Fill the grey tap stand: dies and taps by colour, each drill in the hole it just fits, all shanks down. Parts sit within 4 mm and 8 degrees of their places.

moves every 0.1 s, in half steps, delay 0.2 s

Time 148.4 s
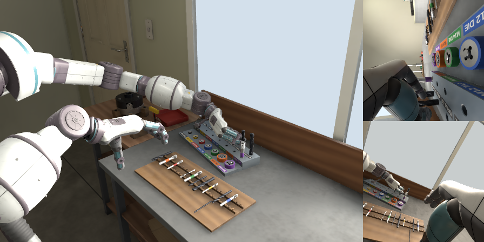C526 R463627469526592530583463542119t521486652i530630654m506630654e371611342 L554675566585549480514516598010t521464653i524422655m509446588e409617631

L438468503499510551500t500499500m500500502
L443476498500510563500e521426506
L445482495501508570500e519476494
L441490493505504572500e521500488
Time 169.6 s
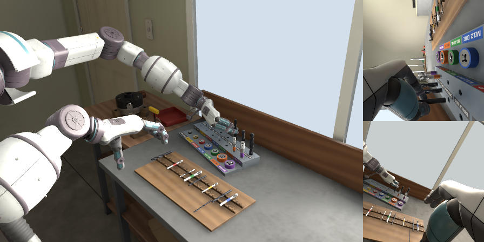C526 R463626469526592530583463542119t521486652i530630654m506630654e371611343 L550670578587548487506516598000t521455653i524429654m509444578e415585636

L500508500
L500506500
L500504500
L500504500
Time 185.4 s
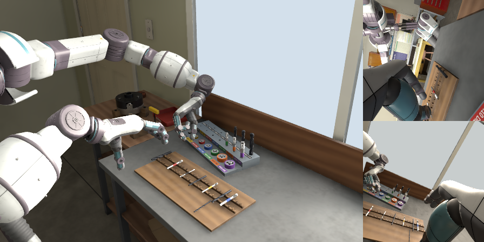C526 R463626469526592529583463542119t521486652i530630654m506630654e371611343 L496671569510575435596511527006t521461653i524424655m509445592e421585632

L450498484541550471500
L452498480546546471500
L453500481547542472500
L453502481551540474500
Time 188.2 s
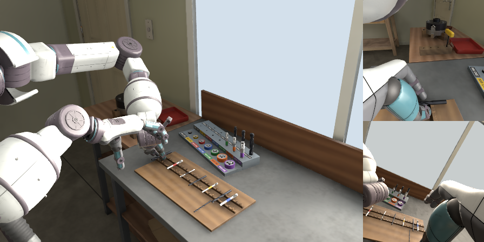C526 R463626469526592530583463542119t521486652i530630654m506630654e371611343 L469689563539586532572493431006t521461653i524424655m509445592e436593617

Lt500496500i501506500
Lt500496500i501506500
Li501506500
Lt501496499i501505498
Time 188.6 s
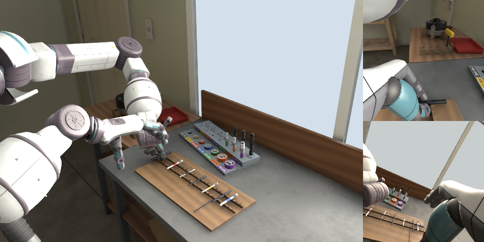C526 R463626469526592530583463542119t521486652i530630654m506630654e371611343 L469689563539586532572493431000t521457653i524430656m509445592e436593617

Lt501491497i502510496m500500496
Lt501486495i502514494
Li502513495
Lt501486496i502514495m500500496
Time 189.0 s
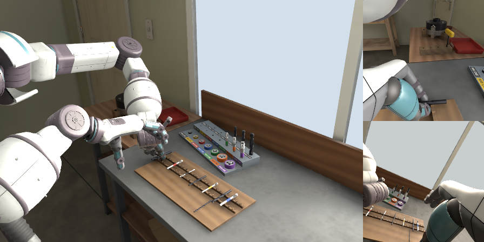C526 R463626469526592530583463542119t521486652i530630654m506630654e371611343 L469689563539587532572493431000t521456653i525432655m509445589e436593617

Lt502486496m500500496
Lm500500496
Lm500500496
hold
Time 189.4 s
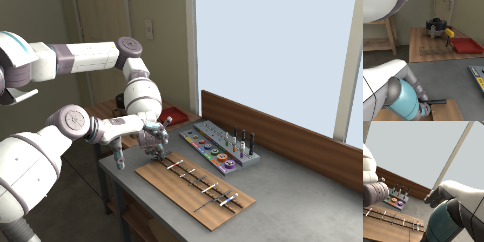C526 R463626469526592530583463542119t521486652i530630654m506630654e371611343 L469689563539587532572493431000t521455653i525432655m509445585e436593617

L500492500m500500496e502490501
L500476500
L505458503493496501500m500499497
L514446507482488500500
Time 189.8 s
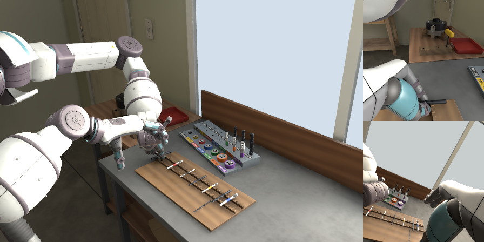C526 R463627469526592529583463542119t521486652i530630654m506630654e371611343 L469687563539586531572493430000t521455653i525432655m509445581e436591618

L528446516467478499500
L539452521455468500500
L550462525448462501500
L556468526445458502500
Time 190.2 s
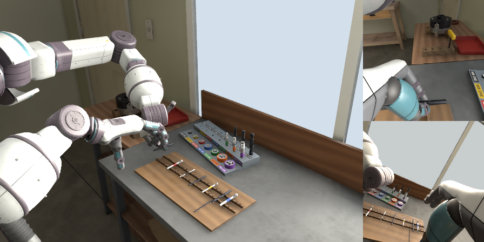C526 R463626469527592530583463542119t521486652i530630654m506630654e371611342 L473676565536592519580480444000t521455653i525431655m509444579e427585627

L562474528444456501500
L564478529446454500500
L564482529448452501500
L565484530448450501500
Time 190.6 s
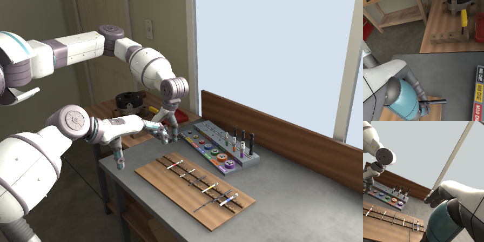C526 R463626469527592530583463542119t521486652i530630654m506630654e371611342 L485671569533594493592466481000t521455653i525431655m509444579e415580636

L565486530449448499500
L567488531452448498500
L565490530453446499500
L566492528454444497500
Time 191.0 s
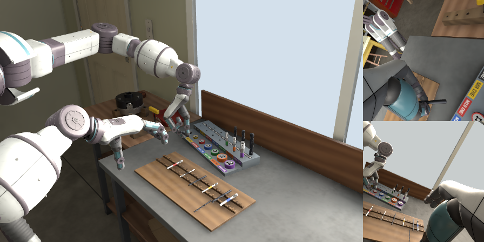C526 R463626469527592530583463542119t521486652i530630654m506630654e371611343 L498667574538589474591468526000t521455653i525431655m509444579e409579639

L566490528457442497500
L567490527458442495500
L567492527460442491500
L567494527462442488500
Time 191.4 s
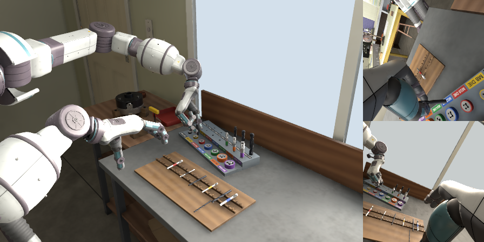C526 R463626469527592530583463542119t521486652i530630654m506630654e371611343 L513664579552579466572482567000t521455653i525431655m509444579e406578641

L567496527464442487500
L568496525465442485500
Re498500499 L563502522466444483500e486508506
L559506520469448482500
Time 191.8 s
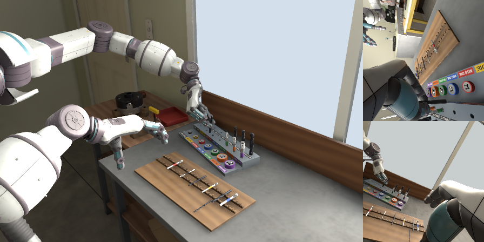C526 R463626469527592530583463542119t521486652i530630654m506630654e371611342 L528662585570565472538499592000t521455653i525431655m509444579e403578642

L554512518473452482500
L544522515480460486500
L531524509486472488500
L521524504489480490500
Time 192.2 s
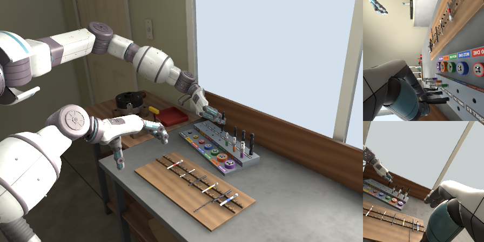C526 R463626469526592529583463542119t521486652i530630654m506630654e371611343 L539663589584553486507515599000t521455653i525432655m509444579e403580642

L513522502495488493500
L504518502498492495500
L500512500
L498508499
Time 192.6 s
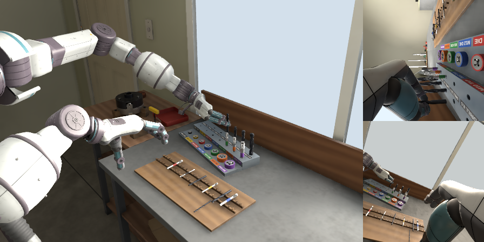C526 R463626469526592529583463542119t521486652i530630654m506630654e371611343 L543667591587548492498520598000t521455653i525432655m509444579e405581641

hold
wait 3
Lt503486496
L501504498499500502500
L501506498
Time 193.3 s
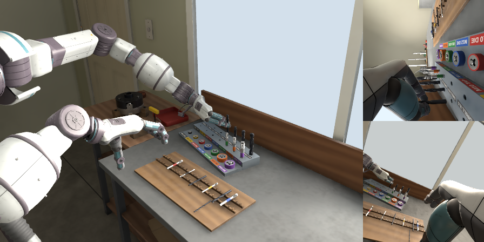C526 R463626469526592530583463542119t521486652i530630654m506630654e371611343 L543668590588547493498520598000t521455653i525432655m509444579e406581641

L503508499501500503500
L502506501
L503506499501500503500
L500506500
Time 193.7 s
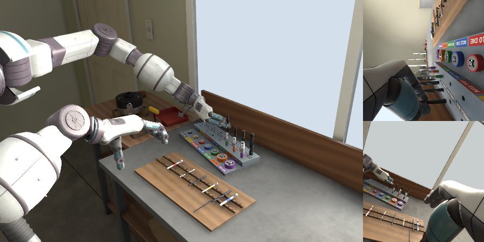C526 R463626469526592529583463542119t521486652i530630654m506630654e371611343 L543669590587549493497519598000t522455653i525431655m509444579e407581640

L500506500
L499506502
L500506500
L500506500
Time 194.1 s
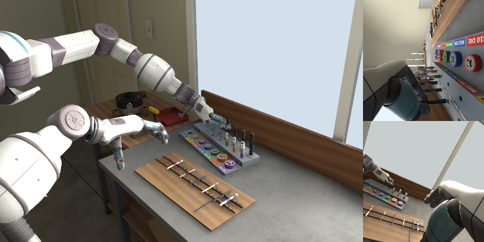C526 R463626469526592530583463542119t521486652i530630654m506630654e371611343 L543671590587550493497519598000t522455653i525431655m509444579e407582640

hold
L500506500
L500508500
L498512499
